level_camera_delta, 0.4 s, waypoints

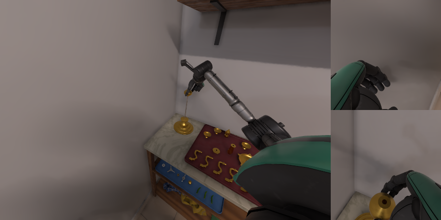R 150 300 642, -31 93 19, 53 0 85, 43, tips 15 17 124, 23 76 126, 5 74 125, -10 43 56, -22 42 51. L -324 617 33, -2 100 -5, 42 -4 -91, 39, tips 15 -20 124, 21 -74 125, 4 -74 126, -12 -75 122, -28 -76 109. Base. Head -28 33. Camera 604, 1 56 83, 100 -1 0

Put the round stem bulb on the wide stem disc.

R500641498500500500485t503538488i498479495m500482494r500500500l500500500 L500500499500500500500t500500500i500500500m500500500r500500500l500500500 B500500500 E500500
